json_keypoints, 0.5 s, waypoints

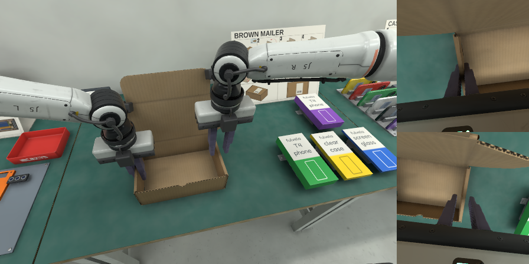R 446 -110 105, 1 0 -100, 7 -100 0, 30. L 429 127 38, 0 0 -100, 7 -100 0, 8. Base. Camera 148 -11 518, 67 -9 -74, -13 -99 0
{"right": {"points": [445.4, -110.0, 224.9, 444.3, -85.1, 104.9, 447.8, -135.3, 105.0]}, "left": {"points": [429.0, 126.6, 157.7, 430.4, 112.8, 37.6, 428.5, 141.1, 37.7]}, "base": [0.0, 0.0, 0.000]}

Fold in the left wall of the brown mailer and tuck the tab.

{"right": {"points": [444.3, -90.6, 206.6, 443.2, -65.7, 86.5, 446.7, -115.9, 86.6]}, "left": {"points": [429.2, 126.7, 157.0, 430.0, 116.6, 37.0, 428.7, 137.0, 37.0]}, "base": [0.0, 0.1, 0.000]}
